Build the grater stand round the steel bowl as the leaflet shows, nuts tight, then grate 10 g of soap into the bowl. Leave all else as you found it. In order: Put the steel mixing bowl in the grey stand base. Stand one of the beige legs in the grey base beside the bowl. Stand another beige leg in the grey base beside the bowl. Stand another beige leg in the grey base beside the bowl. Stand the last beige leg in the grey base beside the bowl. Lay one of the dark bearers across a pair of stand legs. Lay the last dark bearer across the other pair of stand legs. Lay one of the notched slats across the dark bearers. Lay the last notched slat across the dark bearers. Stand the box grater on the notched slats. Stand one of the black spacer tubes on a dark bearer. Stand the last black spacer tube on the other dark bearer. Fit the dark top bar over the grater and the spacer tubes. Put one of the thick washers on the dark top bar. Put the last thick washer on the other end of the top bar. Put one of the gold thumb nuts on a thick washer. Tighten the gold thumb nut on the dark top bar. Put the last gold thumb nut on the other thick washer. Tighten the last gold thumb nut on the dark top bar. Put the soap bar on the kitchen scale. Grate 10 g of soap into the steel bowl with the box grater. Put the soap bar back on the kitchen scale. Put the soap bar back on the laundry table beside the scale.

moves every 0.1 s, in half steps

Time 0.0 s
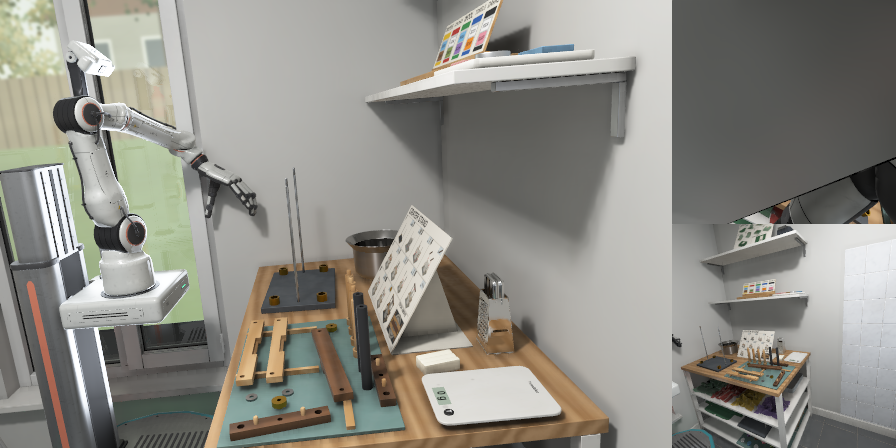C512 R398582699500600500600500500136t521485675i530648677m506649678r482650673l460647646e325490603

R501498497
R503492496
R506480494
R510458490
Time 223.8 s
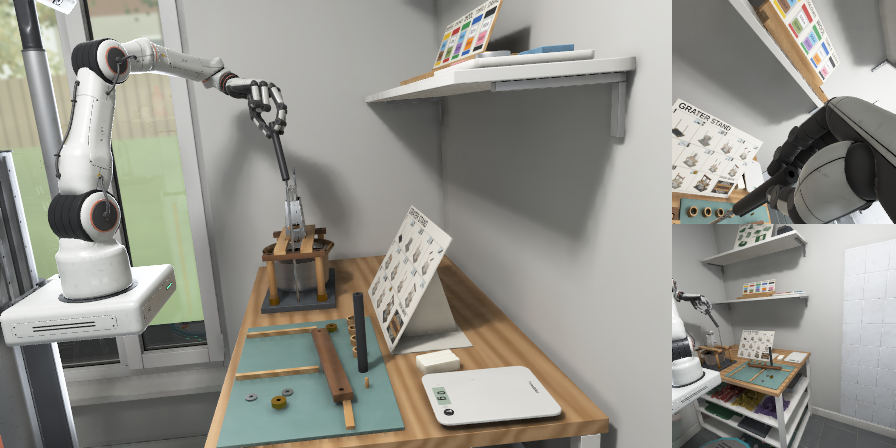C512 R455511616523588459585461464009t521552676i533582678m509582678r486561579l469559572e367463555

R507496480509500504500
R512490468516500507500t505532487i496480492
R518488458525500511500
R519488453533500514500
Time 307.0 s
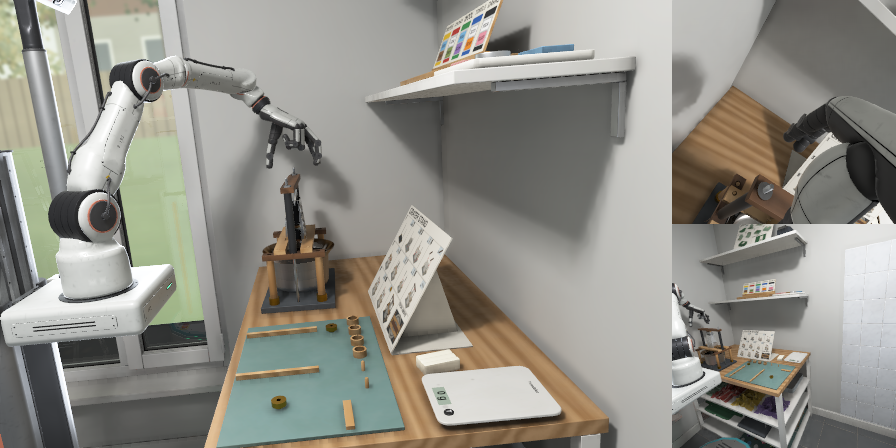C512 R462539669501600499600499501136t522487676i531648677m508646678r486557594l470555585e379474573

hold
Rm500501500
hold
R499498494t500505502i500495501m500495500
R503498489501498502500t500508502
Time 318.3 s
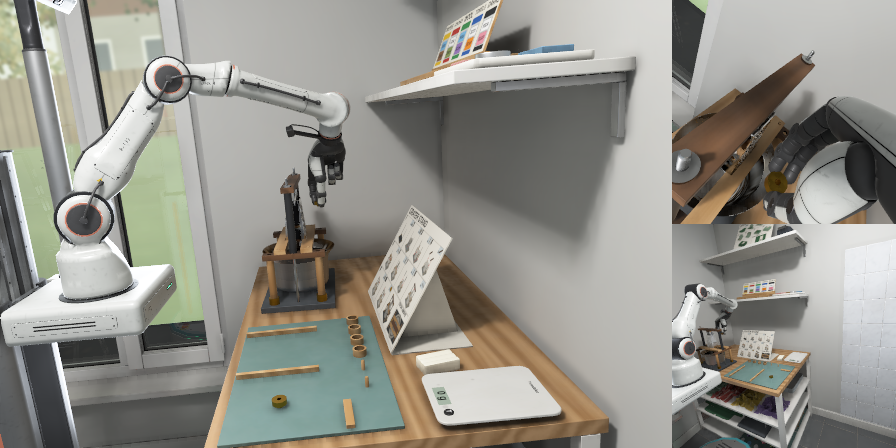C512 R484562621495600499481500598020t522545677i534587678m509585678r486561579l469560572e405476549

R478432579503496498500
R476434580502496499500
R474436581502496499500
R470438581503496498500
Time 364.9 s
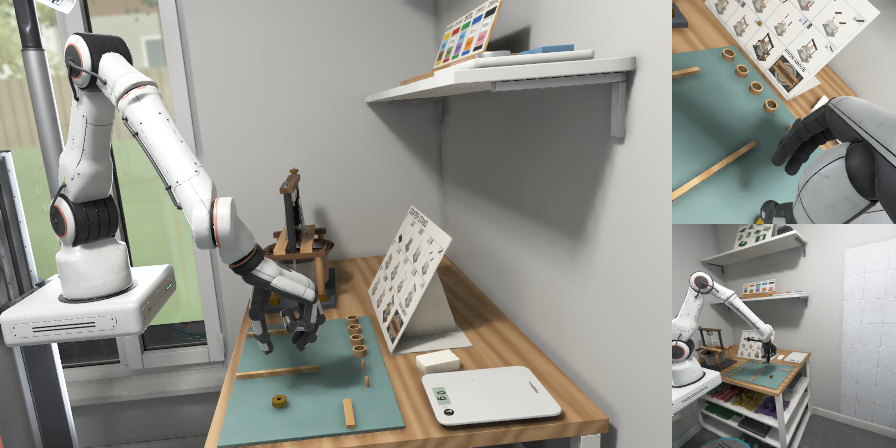C512 R466612479490599503588508547044t521534676i534599678m509599678r486557594l470555585e390470501

R476548440499494487500
R482546451499496487500
R489540472498498492500
R495528491498498497500
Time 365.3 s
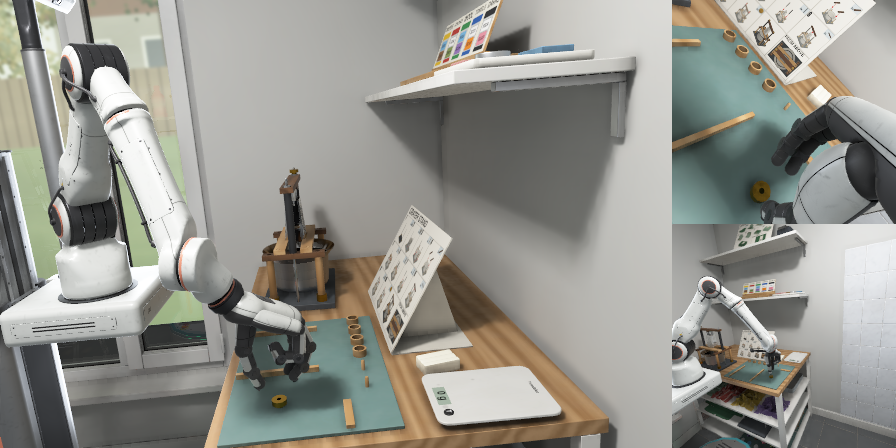C512 R462622469498600503586500550044t521534676i534599678m509599678r486557594l470555585e393476490

R497514499
hold
hold
hold
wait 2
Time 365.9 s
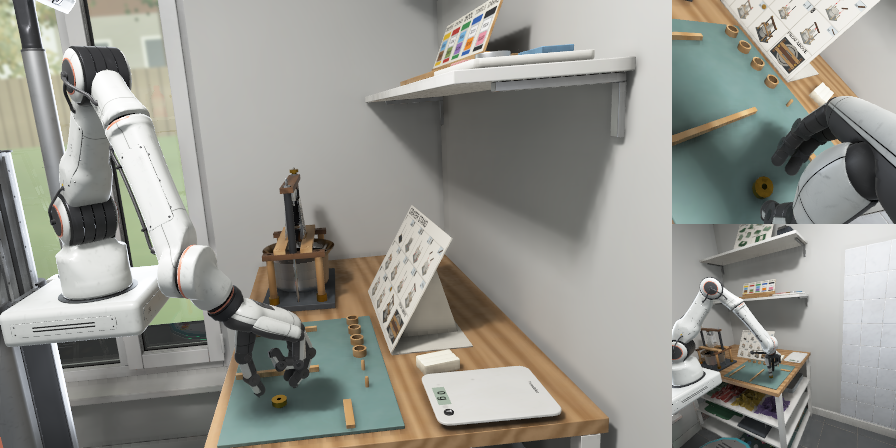C512 R462624468499600503586500551044t521534676i534599678m509599678r486557594l470555585e394477489

R498500505
hold
hold
hold
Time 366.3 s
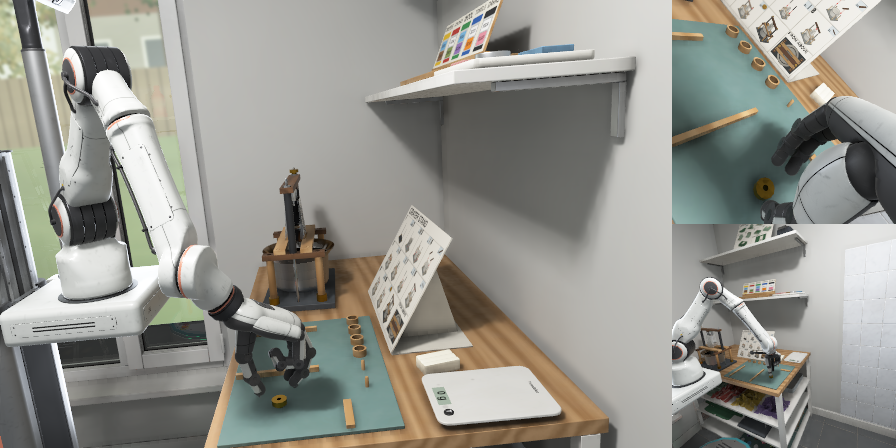C512 R462624469499600503586500551044t521534676i534599678m509599678r486557594l470555585e394477489

R500508504t501502500i500499500m500499500
R499520507t501506499i499497499m500497499r500500498l500501498
R499532507t501502500i500499500m500499500r500500499l500500499
R499536503t501506499i500497500m500497499r500500498l500500498
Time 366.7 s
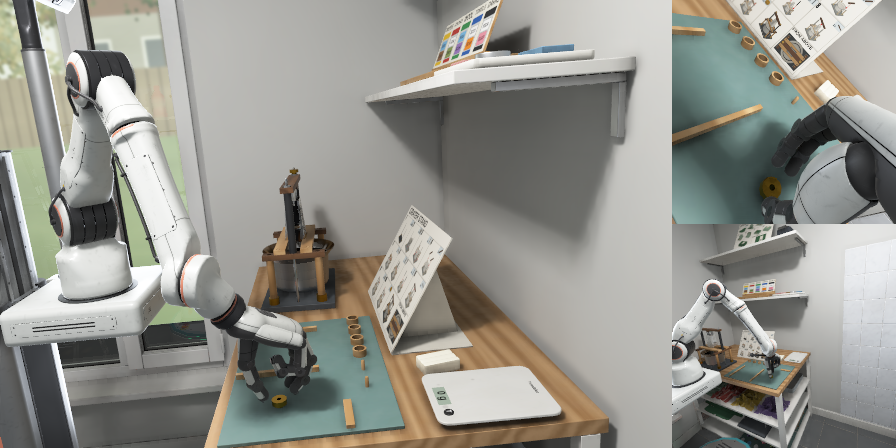C512 R462629470499600503586500551039t522537676i534597678m509597678r486557593l470555584e396479488

R498532501t500498501i500500501m500500501r500500501l500500501
R500524500
R498512501i500501500
hold
R498504501t499505500i500494500m500494500
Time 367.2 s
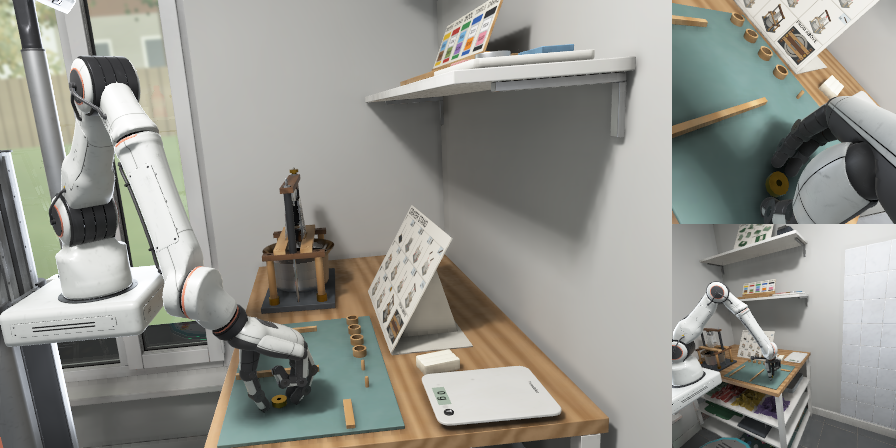C512 R462633470499600503586500551039t522537677i533597678m509597678r486557594l469556585e398482486

Ri500495500
Ri500494500m500494500
R499504503t499506500i500494500m500494500
Ri500494500m500494500
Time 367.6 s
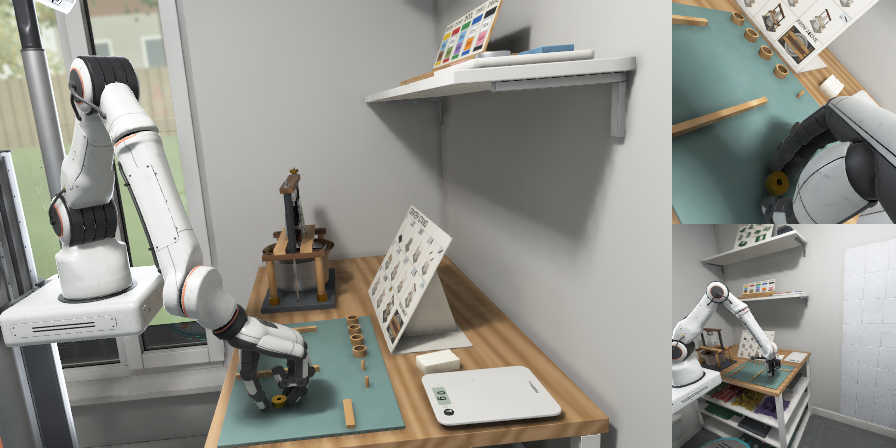C512 R462633470498600503586500551030t522538677i534589678m509589678r486557594l469556585e398482486

Rt499507500i500494500m500494500
Rt500509499i500494500m500494500
Rt500510499i500494500m500494500
Rt500509498i500498499m500498499
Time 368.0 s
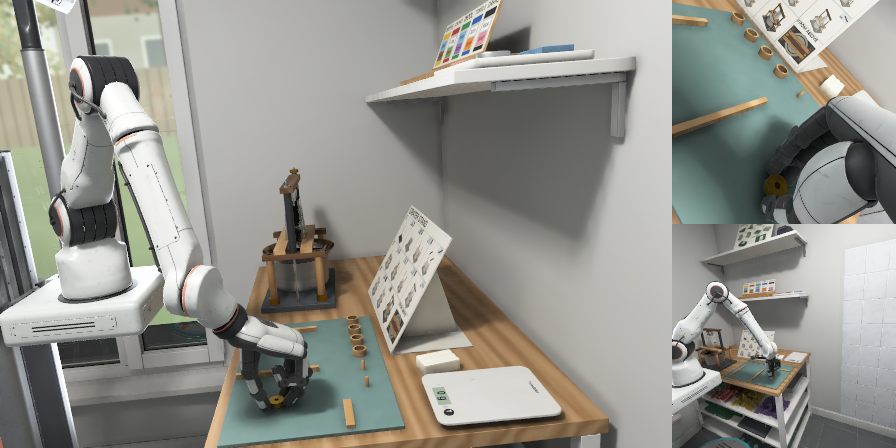C512 R462633470498600502586500551022t522540678i534583679m509583679r486557594l469556585e398482486

Rt500515496i499496498m500496497r500500497l501500497
Rt501520494i498494497m499494496r500500496l501501496
Rt501520494i498493497m499493496r500500496
Rr500500496l501501496
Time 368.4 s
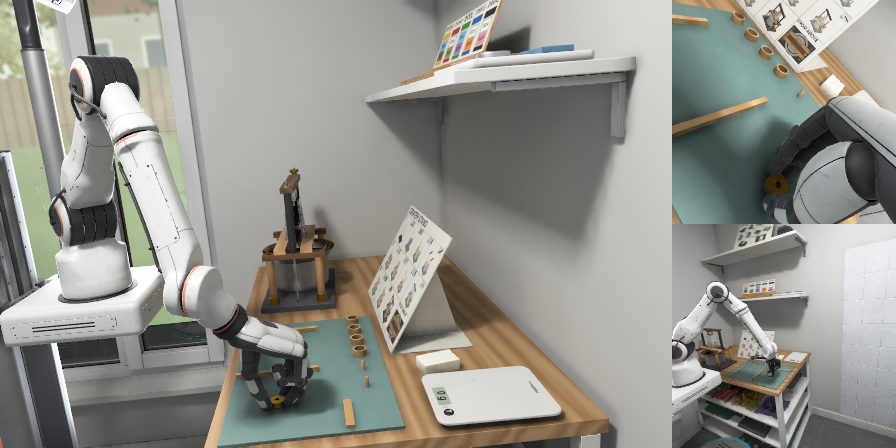C512 R462633470498600502586500551020t522542677i533584678m508584678r486557590l470556581e398482486

Rr500500496
Ri499492498r500501496l500501497
Rr500501496l500501497
hold
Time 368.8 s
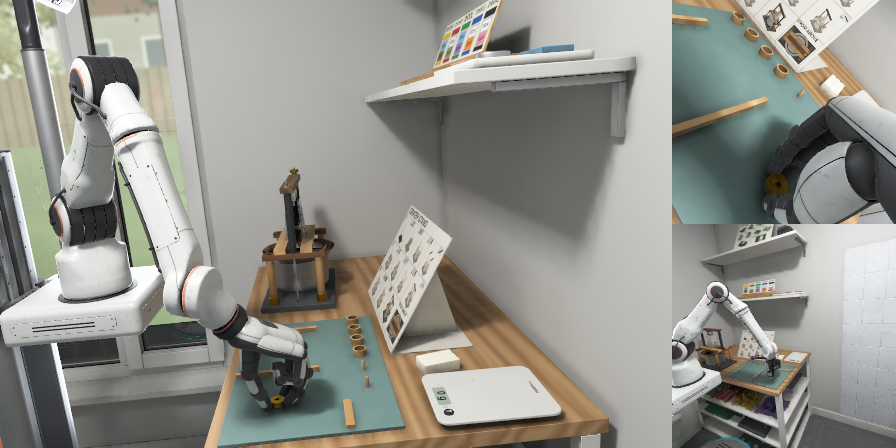C512 R462633470498600502586500551020t522542677i534584678m508584678r486558585l470558577e398482486

R501496502r499501496l500501497
R501480502
R501458511499496498500m500492497r499501497l500501497
R501440527499488498500
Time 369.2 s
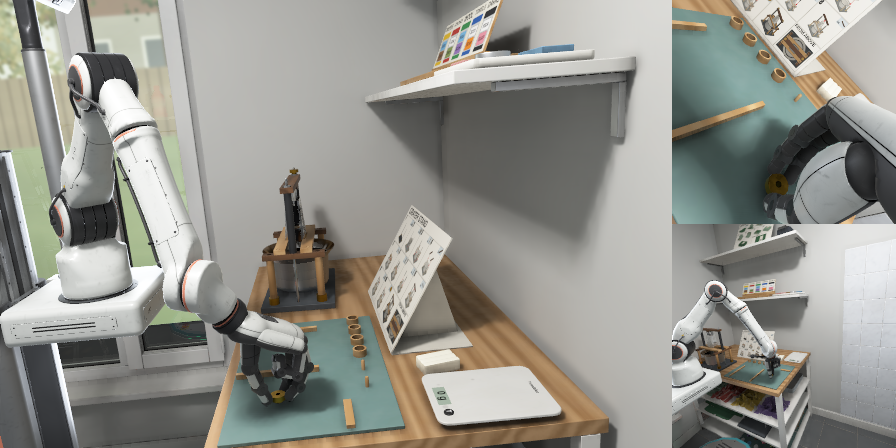C512 R463629471499600502586500552020t521543677i534584678m509584678r486559581l469559573e396479488

R502430549500480500500t502517496r500502498
R506426568503474501500
R506424581503472501500
R505426587503472501500
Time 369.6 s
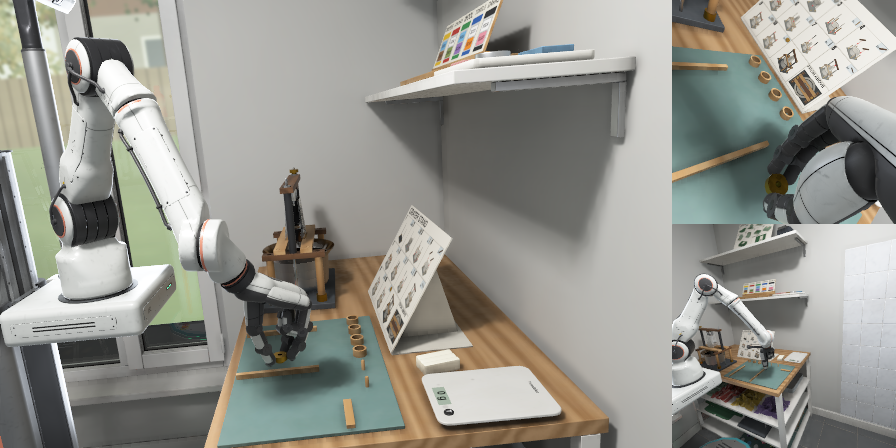C512 R464614484499600502575499566020t521543677i534584678m509584678r486560579l469559572e391471499

R504426589504472503500
R505428591504472503500
R505430591504472503500
R503430592504474503500
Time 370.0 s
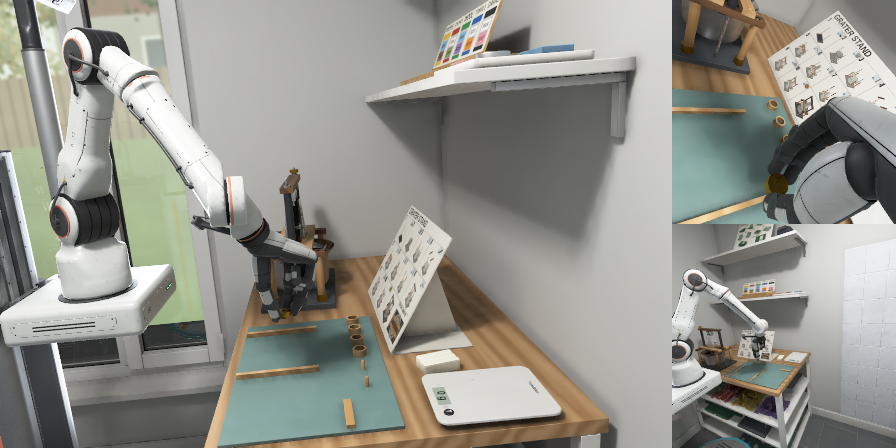C512 R465599503498600502560500580020t521543677i534584678m509584678r486561579l469559572e385465511

R502430590504474503500
R502432590503474501500
R502432590503474501500
R502430593505474502500
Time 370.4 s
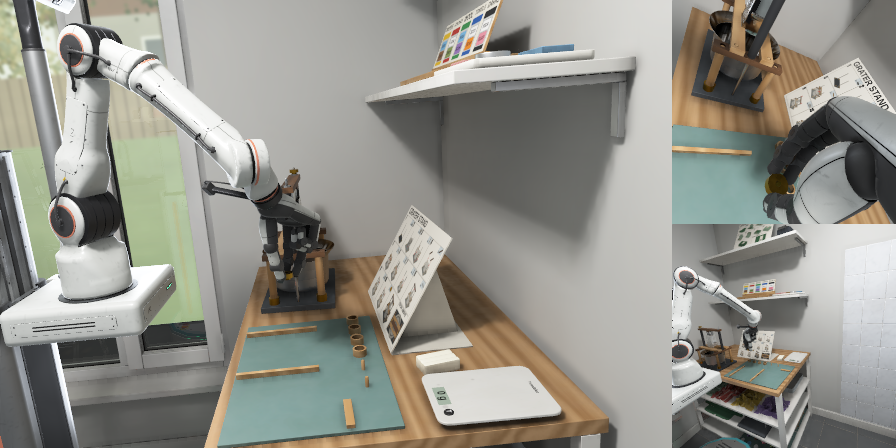C512 R466584522497600502544500590020t521543677i534584678m509584678r486561579l469559572e379462519

R500430590505476502500
R500432590503476501500
R500432590503476501500
R498430591503476501500t503517496i498491497
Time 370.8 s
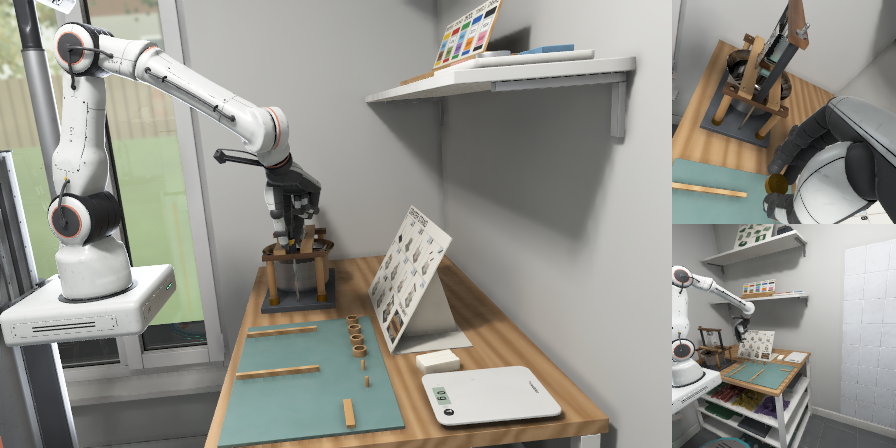C512 R467569541496600502526499596020t521543677i534584678m509584678r486561579l469559572e375460524

R495430590503476501500
R495432590503478501500
R494432592503476501500
R492434589502476499500
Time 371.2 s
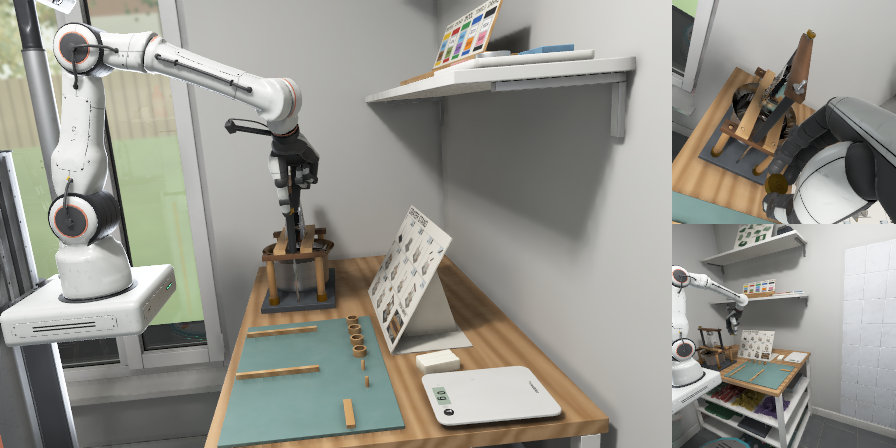C512 R467557559496600501511499599020t522543677i534584678m509584678r486561579l469559572e373460528

R492434592502478499500
R490434593502478499500
R489440591502476499500
R486442595503476498500
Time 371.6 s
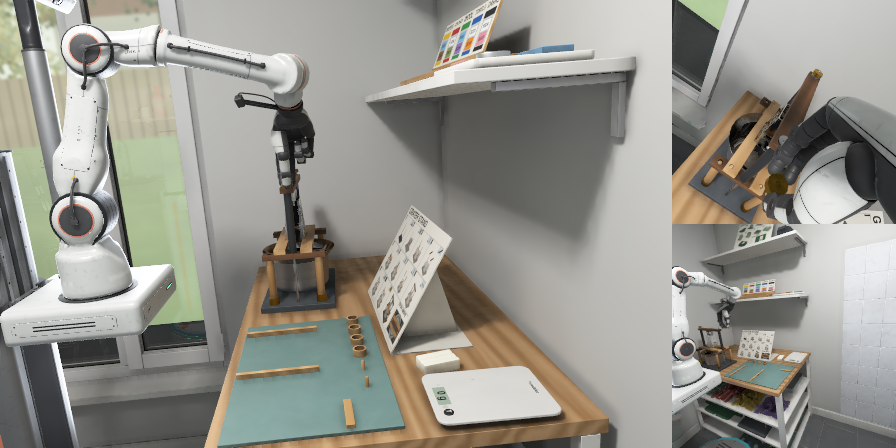C512 R465543579497600500493500600020t522543677i534584678m509584678r486561579l469559572e375460532

R487452592502476499500
R486464586500476500500
R488486564500482500500
R493510529500492500500
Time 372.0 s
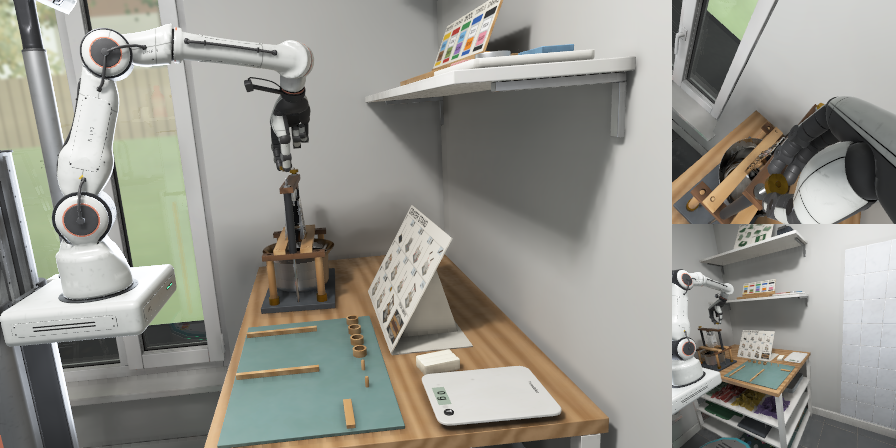C512 R463534600498600498474501597020t522543677i534584678m509584678r486561579l469559572e380462537

R497520504
hold
hold
R500498496502500499500
